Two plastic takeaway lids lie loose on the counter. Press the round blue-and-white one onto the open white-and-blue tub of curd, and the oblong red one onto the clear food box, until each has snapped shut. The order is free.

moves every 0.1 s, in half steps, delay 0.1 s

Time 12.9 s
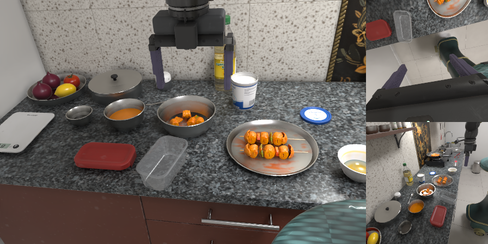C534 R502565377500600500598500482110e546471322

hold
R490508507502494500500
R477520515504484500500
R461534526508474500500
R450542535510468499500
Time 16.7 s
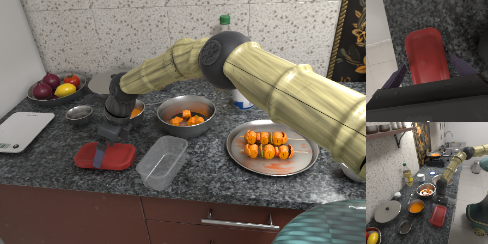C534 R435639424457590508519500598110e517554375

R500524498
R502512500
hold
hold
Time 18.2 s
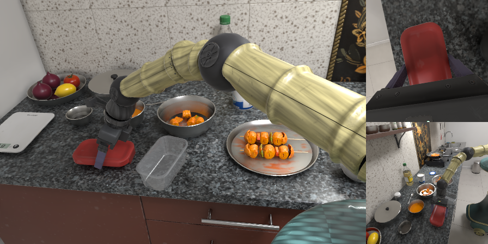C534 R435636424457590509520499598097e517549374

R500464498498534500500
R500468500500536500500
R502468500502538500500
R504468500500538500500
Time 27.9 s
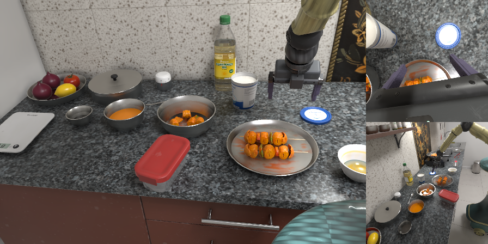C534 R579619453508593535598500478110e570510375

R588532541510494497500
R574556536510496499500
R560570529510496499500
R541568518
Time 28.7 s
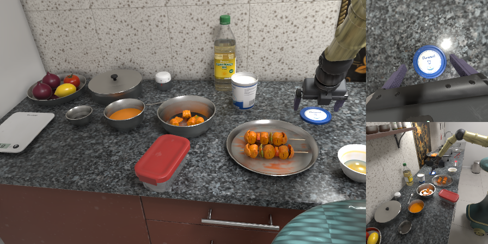C534 R598637463508590543598500482110e586529383

hold
hold
hold
R504510500
R508522500
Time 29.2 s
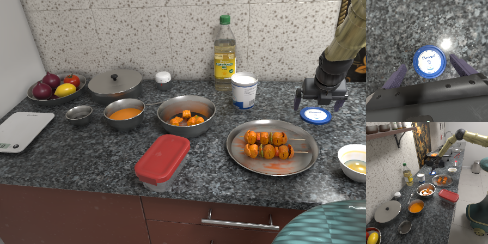C534 R599638463508590543598500482110e586529383

R506526500
R502522500
hold
hold
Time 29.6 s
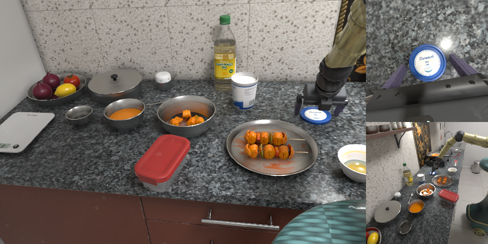C534 R599642463508590543598500482110e587532384

R500500500
R500500500500498500483
hold
R500500498
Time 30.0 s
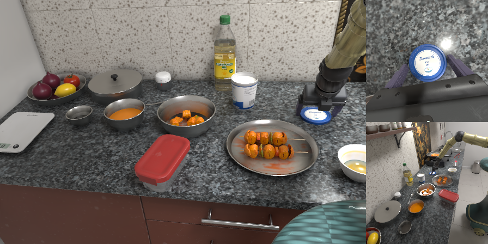C534 R599642463507590543599500483095e587533384

hold
hold
hold
R500478500
R498456502
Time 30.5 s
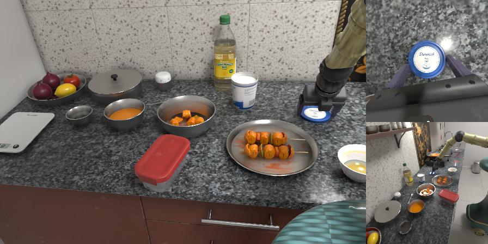C534 R599642463507590543599500483095e587533384

R490428507
R483416511
R473408518
R465412522
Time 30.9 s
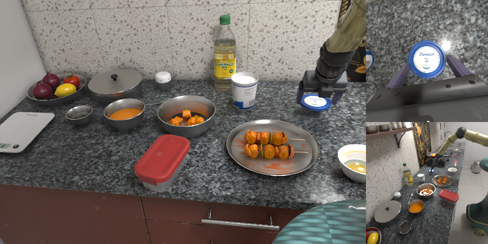C534 R597627464507590543599500483095e584521380

R452422533
R438440542
R427466550
R421484555
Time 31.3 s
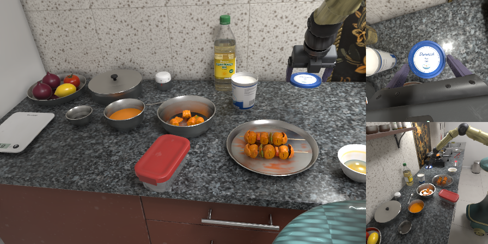C534 R586612472507590543599500483095e575519380

R417496555
R421498551
R434500542
R454500531
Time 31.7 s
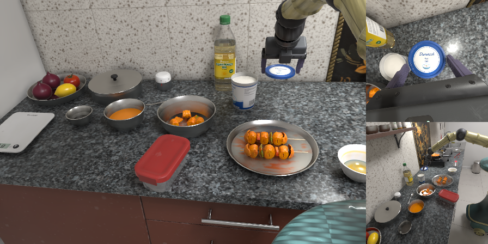C534 R570611482507590543599500483095e567528384

R479500515
R494498504
hold
hold
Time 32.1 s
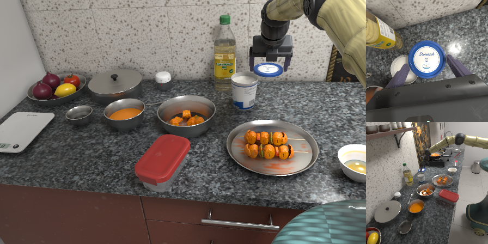C534 R564611486507590543599500483095e563534386

R490500501500500502500
R478500499500500504500
R460502496500500506500
R448502495501500510500
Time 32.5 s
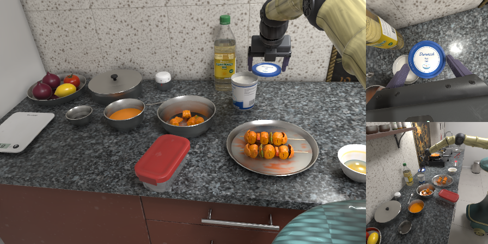C534 R562611486506590543599501483095e562535386

R440502495499500512500
R442502497499500510500
R456504496500500508500
R470504498500500506500
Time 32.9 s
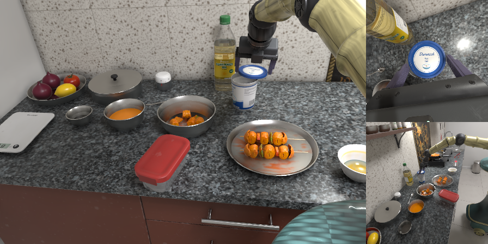C534 R550611486500590543598508483095e558535386

R486510499
R494514500
R494512498
R490506499
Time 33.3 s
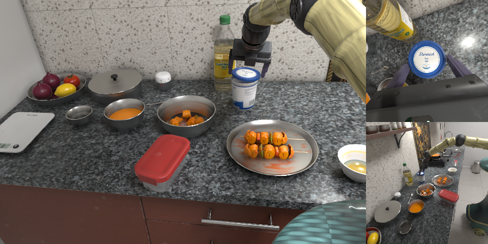C534 R546614485497590543598511483095e557537386

R492504498500500494500
R494508498501500486500
R496508498501500484500
R498506500501500486500
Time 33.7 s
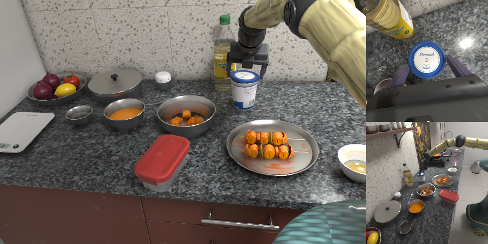C534 R545615485502590543598506483095e554538386

R498504500
R500504500500500496500
hold
hold
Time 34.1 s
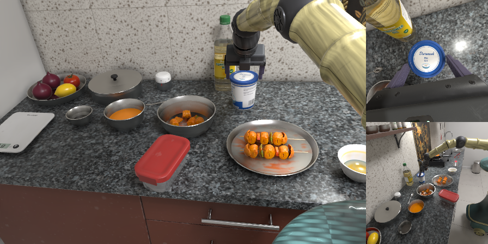C534 R544616485508590543598500483094e550539386

R500504500500500500516
hold
hold
hold
